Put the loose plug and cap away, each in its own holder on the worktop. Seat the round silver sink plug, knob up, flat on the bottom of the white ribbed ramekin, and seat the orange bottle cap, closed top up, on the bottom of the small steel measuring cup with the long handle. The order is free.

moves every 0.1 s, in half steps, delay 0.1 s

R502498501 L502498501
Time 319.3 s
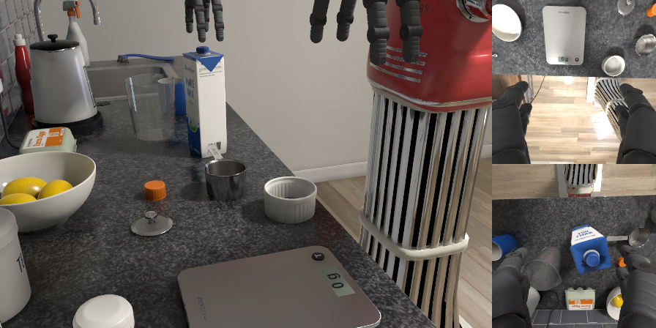C524 R478533507500600500528500404126t518426647i518574647m482574647r482426647e504486584 L534520384500600500471500596126t518574647i518426647m482426647r482574647e614479385

L492504508t500496500i500504500m500504500r500496500
L476516520500502500500t500493500i500507500m500507500r500492500
L455532535500506500500t500490500i500510500m500510500r500490500
L439544548500508500500t500489500i500511500m500511500r500490500
L426554558500508500500t500491500i500511500m500511500r500490500
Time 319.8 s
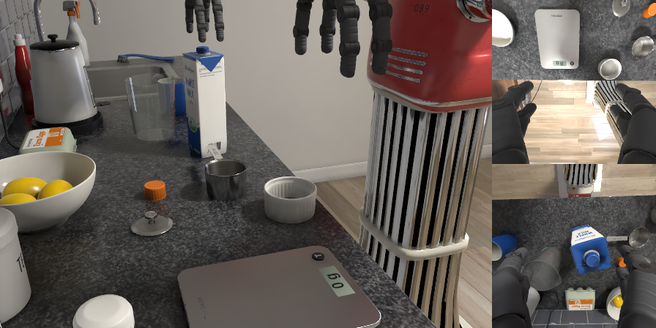C524 R478533507500600500528500404126t518426647i518574647m482574647r482426647e504486584 L524527391501600500475500597111t518564647i518436647m482436647r482564647e605478387

L421558560499510502500t500493500i500511500m500511500r500489500e425494523
R502496501 L418562566499512502500t500495500i500511500m500511500r500489500e419498529
L418560566501512503500t500495500i500511500m500511500r500489500e414504534
L416560565501512503500t500494500i500511500m500511500r500489500
L417560563499512502500t500493500i500511500m500511500r500489500
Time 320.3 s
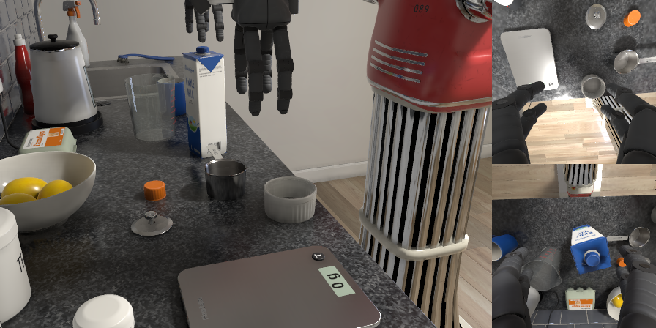C524 R478533507500600500528500404126t518426647i518574647m482574647r482426647e504486584 L502544409501600500485500599085t518554647i518453647m482453647r482548647e583479395

L416562565499512502500t500492500i500512500m500512500r500488500
L416560565501512503500t500491500i500512500m500512500r500488500
L419560564501514503500t500491500i500512500m500512500r500488500
L417562563499514502500t500491500i500512500m500512500r500488500
L418558561499512502500t500491500i500512500m500512500r500488500
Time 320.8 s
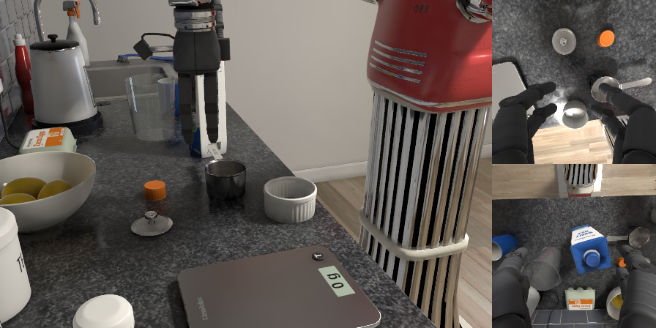C524 R478533506500600500528500404126t518426647i518574647m482574647r482426647e504486584 L479562426501600500497500600055t518540647i518469647m482469647r482531647e558489411

L420556562499510502500t500490500i500506500m500506500r500494500
L425554560499508502500t500490500i500505500m500505500r500494500
L436546549499508502500t500489500r500497500
L449534539t500498499i500503499m500503499r500497499
L462524528499504502500t500492498i500514496m500514496r500487496
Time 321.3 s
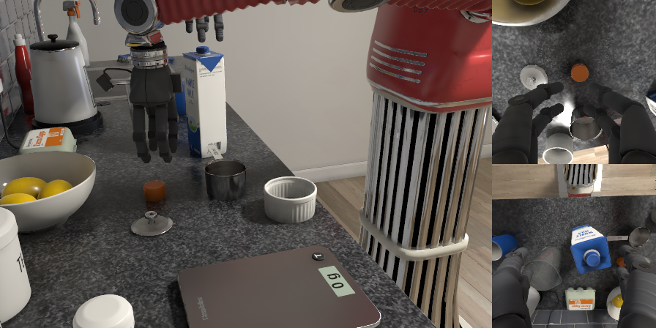C524 R478533507500600500528500404126t518426647i518574647m482574647r482426647e504486584 L461576440501600500505500600034t518527647i518477647m482477647r482522647e543502430

L478514517t500498500i500501500m500501500r500499500
Lt500496501r500502501
Lt500498500i500499500m500499500r500500501
L501496498499500502500t500498500i500496501m500496501r500503501
Lr500502500
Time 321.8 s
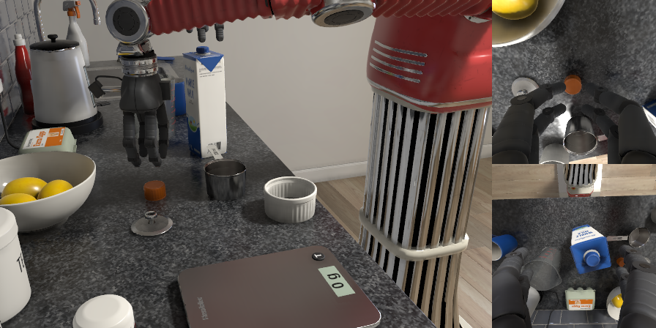C524 R478533507500600500528500404126t518426647i518574647m482574647r482426647e504486584 L457579443500600500506500600025t518522646i518481646m482481646r482519646e538509441

L503506499i500497501m500497501
L506518496
L507528494
L506532496
L504530500
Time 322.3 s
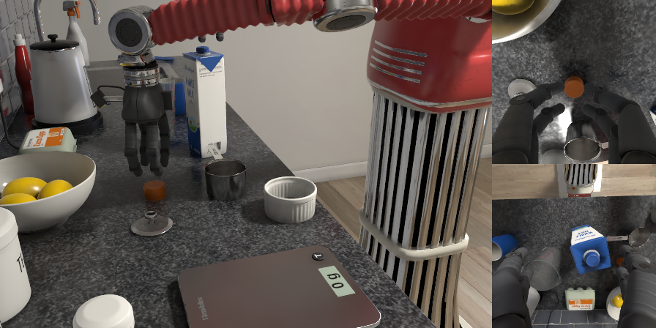C524 R478533506500600500528500404126t518426647i518574647m482574647r482426647e504486584 L458584442500600500506500600027t518522646i518479647m482479647r482522647e539511440

L504526502
L502518501
L502510501
L502504501
L502500501
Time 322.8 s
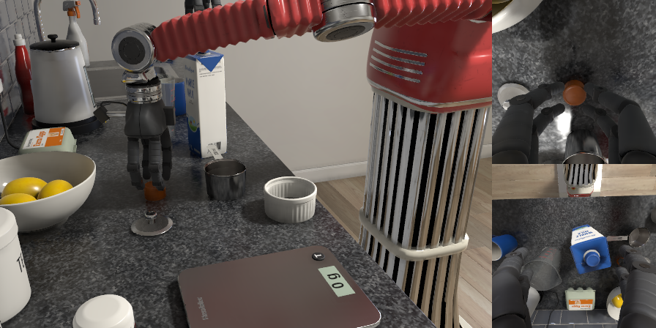C524 R478533507500600500528500404126t518426647i518574647m482574647r482426647e504486584 L458590442500600500506500600027t518522646i518479647m482479647r482522647e539515440

hold
hold
hold
hold
L504494502
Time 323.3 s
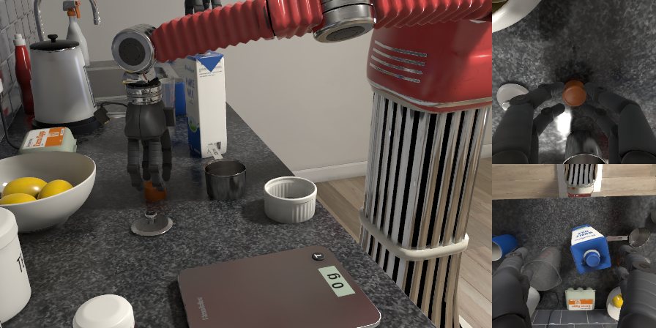C524 R478533507500600500528500404126t518426647i518574647m482574647r482426647e504486584 L458590442500600500506500600027t518522646i518479647m482479647r482522647e538515440

hold
hold
hold
L502498501
L502500501t500499500i500502500m500502500r500498500
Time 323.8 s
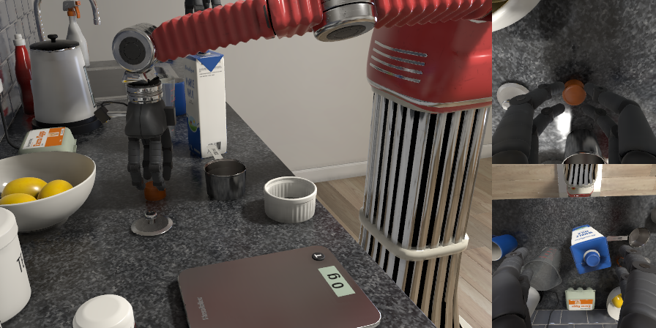C524 R478533507500600500528500404126t518426647i518574647m482574647r482426647e504486584 L458590442500600500506500600027t518522646i518479647m482479647r482522647e539514440

Lt500495500i500505500m500505500r500495500
hold
Lt500495500i500505500m500505500r500495500
Lt500495500i500505500m500505500r500495500
Lt500495500i500505500m500505500r500495500
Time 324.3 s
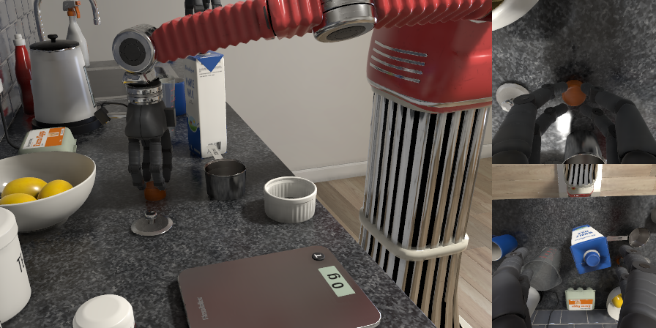C524 R478533507500600500528500404126t518426647i518574647m482574647r482426647e504486584 L458590442500600500506500600016t518516647i518484647m482484647r482516647e539515440

Lt500495500i500506500m500505500r500495500
Lt500495500i500501500m500506500r500499500
Lt500499500i500503499m500502499r500498499
Lt500496498i500508497m500508497r500493497
Lt500494497i500511495m500511495r500489496
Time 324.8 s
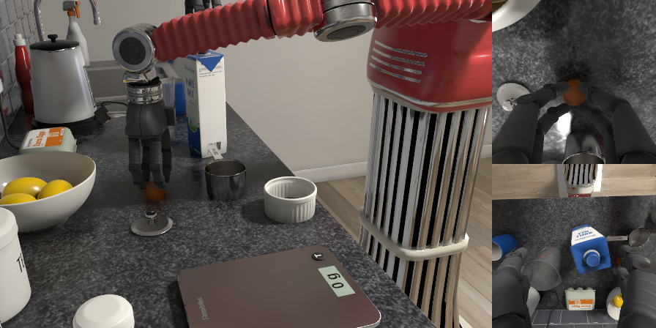C524 R478533507500600500528500404126t518426647i518574647m482574647r482426647e504486584 L458590442500600500506500600012t519513647i518485648m482486648r482515647e539514440

L502498501
L502496501
L502494501i500511496
L502490501
L503478499
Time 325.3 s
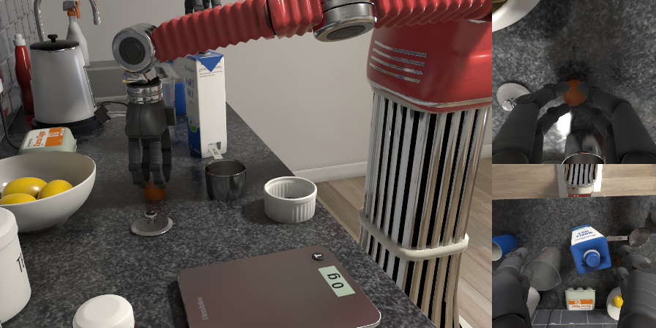C524 R478533507500600500528500404126t518426647i518574647m482574647r482426647e504486584 L458589442500600500506500600011t519513647i518486647m482486647r482516647e539514440

L504464500
L513446501e511456474
L523436503e515442463
L540438504e529432447
L559450505
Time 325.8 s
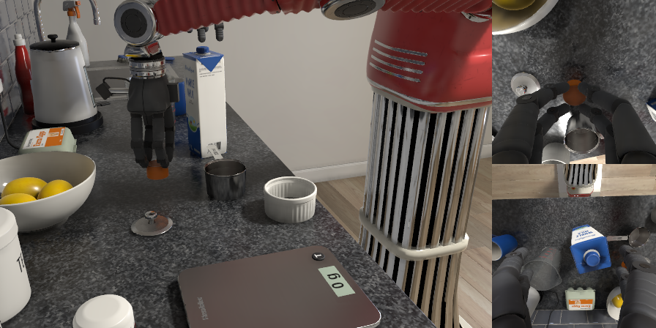C524 R478533507500600500528500404126t518426647i518574647m482574647r482426647e504486584 L463576443500600499506501600011t519513647i518486647m482486647r482516647e543501431

L573466507
L588478508
L589492509
L583498509
L566500508
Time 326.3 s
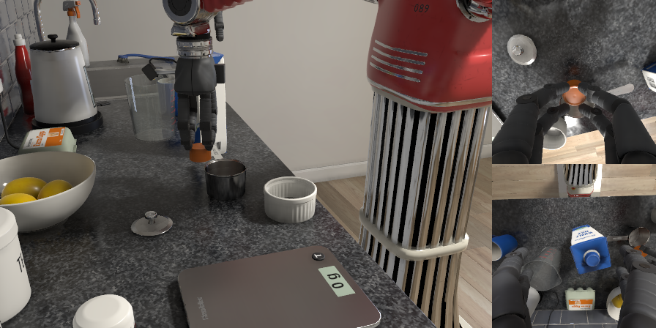C524 R478533507500600500528500404126t518426647i518574647m482574647r482426647e504486584 L482572444499600499506501600011t519513647i518486647m482486647r482516647e554490416

L550498506
L533498503
hold
L504498502
hold
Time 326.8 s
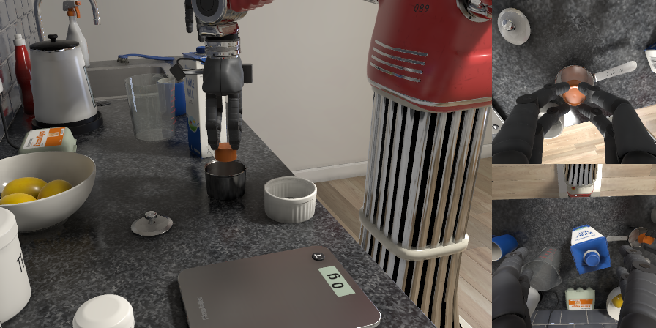C524 R478533507500600500528500404126t518426647i518574647m482574647r482426647e504486584 L491572445500600500506500600011t519513647i518486647m482486647r482516647e561487409

hold
L502512501
L500526500e491510505
L500534500e491512505
L499532502
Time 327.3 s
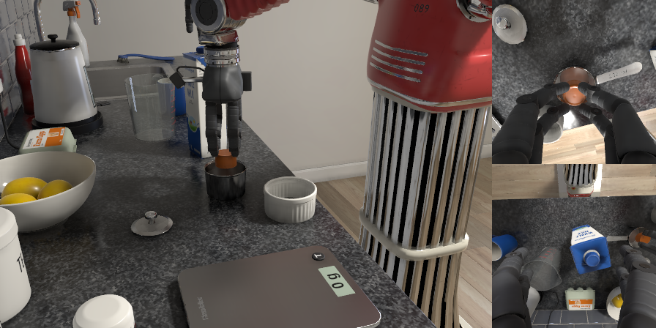C524 R478533507500600500528500404126t518426647i518574647m482574647r482426647e504486584 L491578445500600500506500600011t519513647i518486647m482486647r482516647e559489410

L501530503
L502524501
L502516501
L500510500m500510496r500489496
Lt499496498i500507497m500507497r500492497
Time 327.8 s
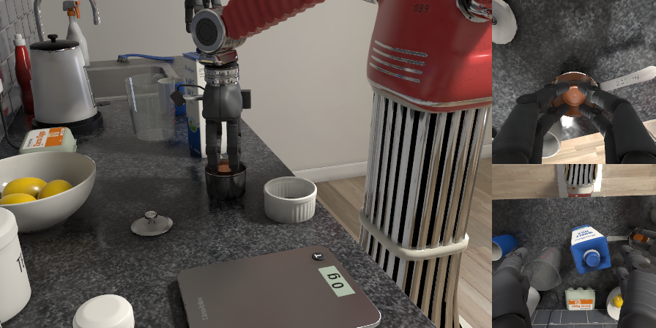C524 R478533507500600500528500404126t518426647i518574647m482574647r482426647e504486584 L491584445500600500506500600011t519513647i518486647m482486647r482516647e558492410

Lt499501499i500502498m500501498r500497498
Lt499504500i500498499m500497499r500501499
Li500497500r500501499
Lt500504500m500496500
Lt500501500m500498500r500501500
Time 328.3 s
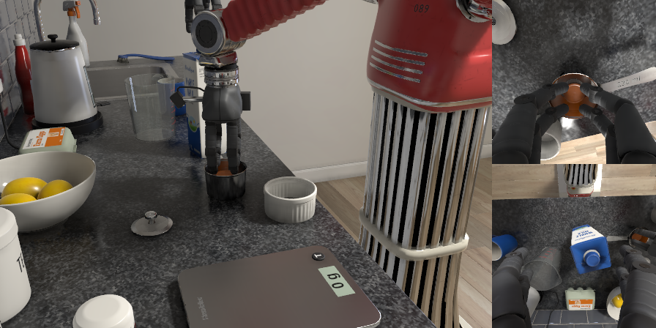C524 R478533507500600500528500404126t518426647i518574647m482574647r482426647e504486584 L491584445500600500506500600016t518516647i518484646m482484646r482516646e558493410

hold
hold
L500478500t500502500i500498500m500498500r500502500
L495458496501502503500t500505500i500495500m500495500r500505500
L479448478501506509500
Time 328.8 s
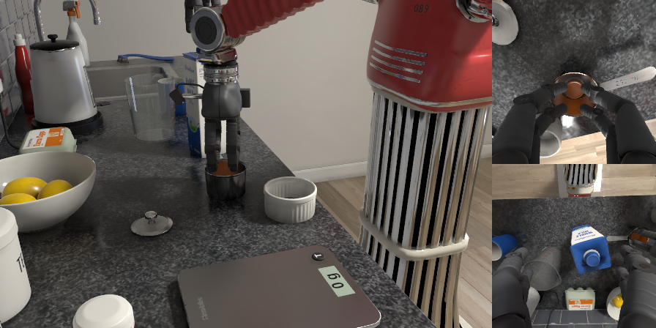C524 R478533507500600500528500404126t518426647i518574647m482574647r482426647e504486584 L490580445499600500506500600021t518519647i518482647m482481646r482518646e559491410

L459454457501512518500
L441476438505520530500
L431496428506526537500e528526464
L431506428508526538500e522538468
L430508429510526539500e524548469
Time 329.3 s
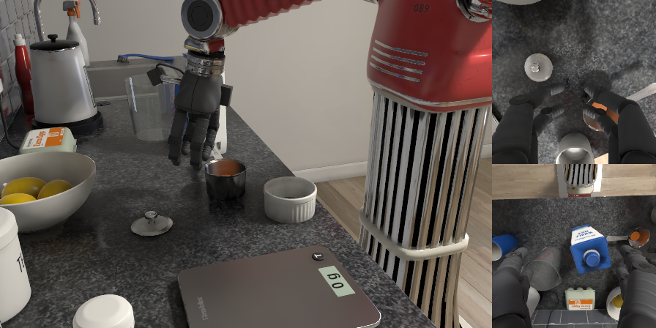C524 R478533506500600500528500404126t518426647i518574647m482574647r482426647e504486584 L473575429474596507525499597028t518522647i518478647m482478646r482522646e564495403

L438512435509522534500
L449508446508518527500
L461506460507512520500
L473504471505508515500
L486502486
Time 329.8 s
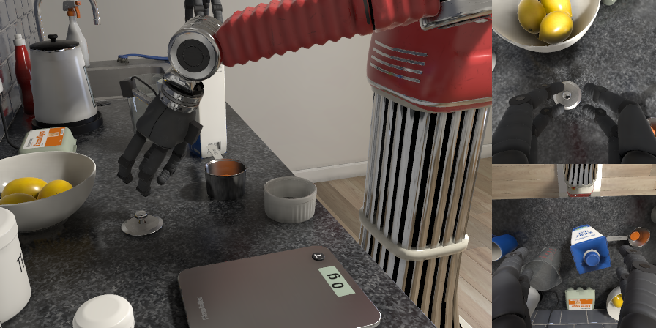C524 R478533507500600500528500404126t518426647i518574647m482574647r482426647e504486584 L459578416455587520540500592028t518522647i518478647m482478646r482522646e566507399

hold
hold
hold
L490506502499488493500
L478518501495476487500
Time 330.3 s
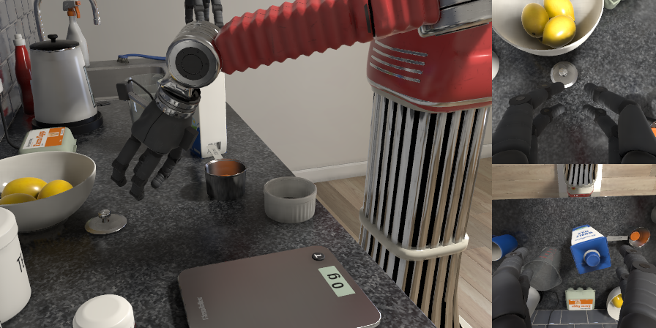C524 R478533506500600500528500404126t518426647i518574647m482574647r482426647e504486584 L458579415455588518537499593028t518522647i518478647m482478646r482522646e564508401

L472524504492470482500
L473524502493468480500
L474524500495468481500
L475528503496470483500
L481530505498482490500
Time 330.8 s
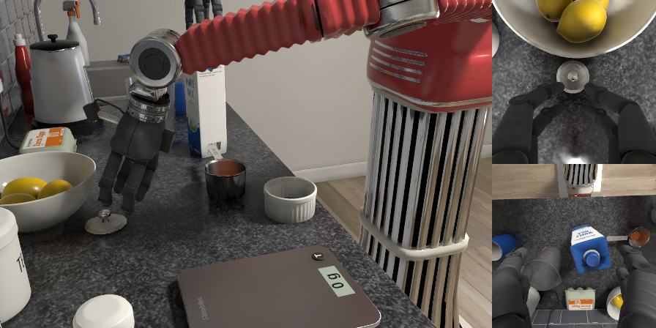C524 R478533507500600500528500404126t518426647i518574647m482574647r482426647e504486584 L450587415469595503509500600028t518522647i518478647m482478646r482522646e549512418

L484526502
L490518498
L495512502
L497504503
hold
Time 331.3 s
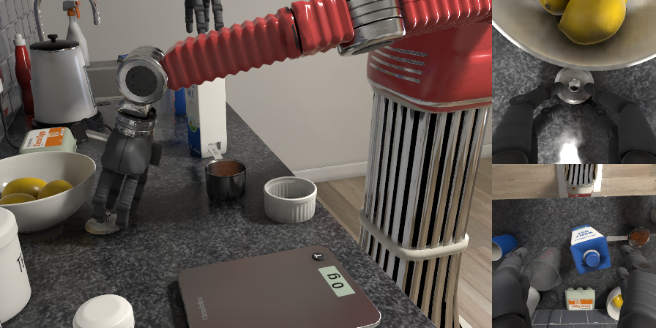C524 R478533507500600500528500404126t518426647i518574647m482574647r482426647e504486584 L447593416470595502506500600028t518522647i518478647m482478646r482522646e545518426

hold
L503496499
hold
hold
Lt500497500i500504500m500503500r500497500
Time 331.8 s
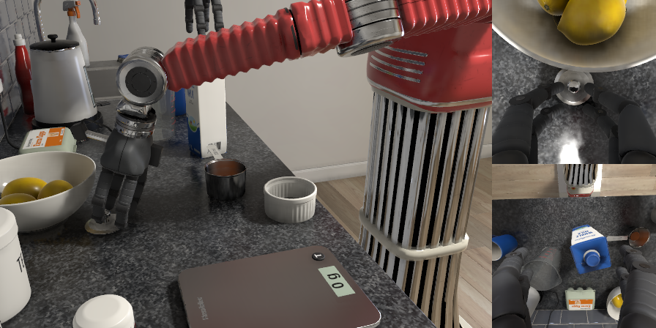C524 R478533507500600500528500404126t518426647i518574647m482574647r482426647e504486584 L447593416470595502506500600028t518522647i518478647m482478646r482522646e545518426

Lt500495500i500505500m500504500r500495500
Li500505500
Lt500495500i500505500m500504500r500495500
Lt500495500i500505500m500504500r500495500
Lt501500500i500501500m500504500r500495500
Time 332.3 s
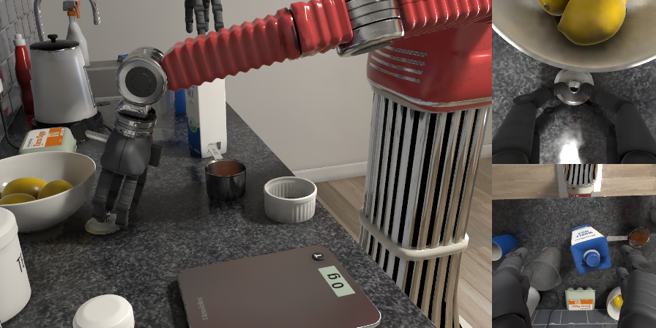C524 R478533507500600500528500404126t518426647i518574647m482574647r482426647e504486584 L447593416470595502506500600018t518517647i518483647m482482646r482516646e545518426

Lt500501499m500504500r500495500
Lt500501499m500504500r500495500
Lm500504500r500495500
Lm500504500r500495500
Lm500504500r500495500
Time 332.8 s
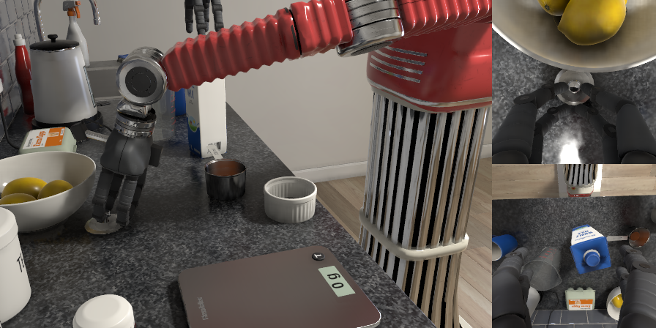C524 R478533507500600500528500404126t518426647i518574647m482574647r482426647e504486584 L447593416470595502506500600019t518517646i518483647m482489646r482509647e545518426

Lm500504500r500495499
Lm500504500
Lm500504500
Li500503499m500501500r500499500
Lt500496499i500508497m500505497r500494497
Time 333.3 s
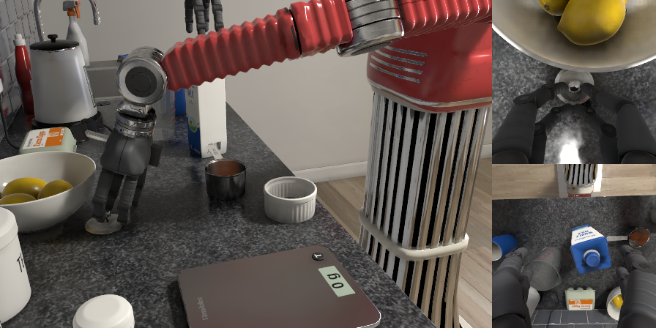C524 R478533507500600500528500404126t518426647i518574647m482574647r482426647e504486584 L447593416470595502506500600018t518517646i518484647m482492647r482506647e545518426

Lt500494498i500510496m500508496r500491496
hold
L509496499
L520496500
L529496497
L536496498i500508498
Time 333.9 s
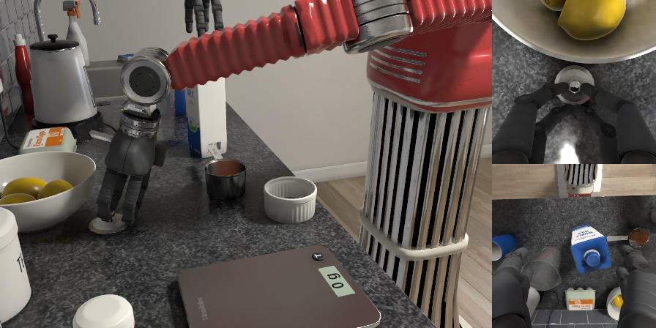C524 R478533507500600500528500404126t518426647i518574647m482574647r482426647e504486584 L451593415470595501506500600016t518517646i518485646m482493646r482505646e548515420

L535496499
L530496500
L524496499t500497499i500504498m500504498r500496498
Lt500499500i500500499m500501500r500499500
Lt500501500i500499500m500499500r500501500
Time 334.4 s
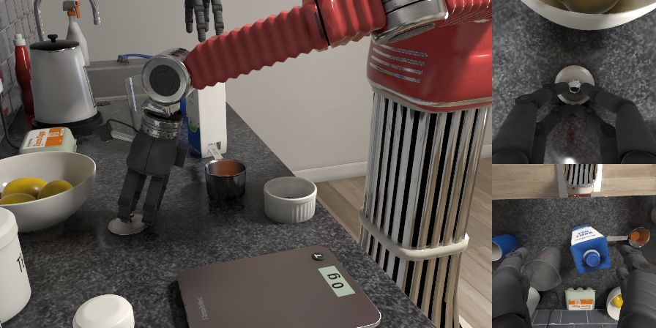C524 R478533507500600500528500404126t518426647i518574647m482574647r482426647e504486584 L457593415470595502506500600017t518517646i518484646m482492646r482505646e554511412

Lt500501500
Lt500502500i500499500m500499500r500501500
Lm500499500r500501500
Lt500505500i500495500m500495500r500505500
Lt500506500i500494500m500490500r500510500
Lt500504500i500495500m500488500r500514500
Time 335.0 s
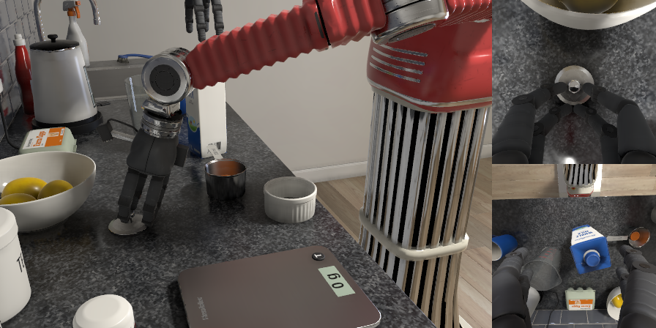C524 R478533507500600500528500404126t518426647i518574647m482574647r482426647e504486584 L457593415470595502506500600027t518522646i518479647m482488646r482510646e553511412

Lt500501500i500498500
Lt500499500i500501500
Lt500498500i500501500
L496492500500500504500r500502500
L484484502502500516500e508490490
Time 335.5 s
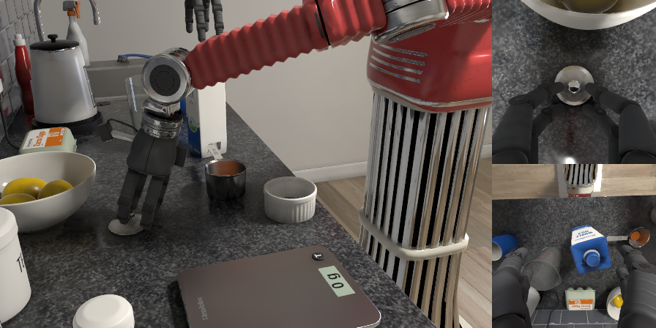C524 R478533507500600500528500404126t518426647i518574647m482574647r482426647e504486584 L457592415469595502506500600028t518522646i518478647m482478646r482521646e554511412

L478480501501500522500
L475484503501500524500
L479492504501500522500
L484496502500500515500
L491496501501500509500
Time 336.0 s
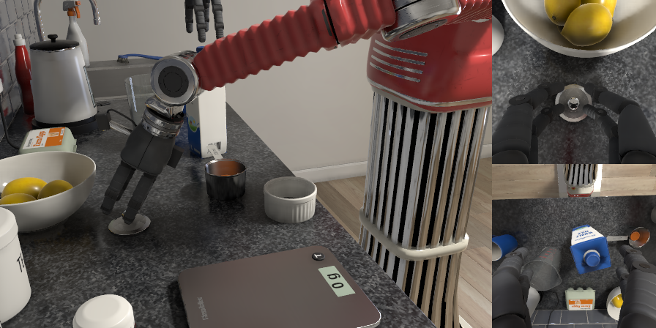C524 R478533507500600500528500404126t518426647i518574647m482574647r482426647e504486584 L450589415452588503506500600028t518522646i518478647m482478646r482522646e556510409

hold
L500496500
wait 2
Lt500497500i500504500m500503500r500497500
Lt500496500i500505500m500504500r500496500
Lt500496500i500505500m500504500r500496500
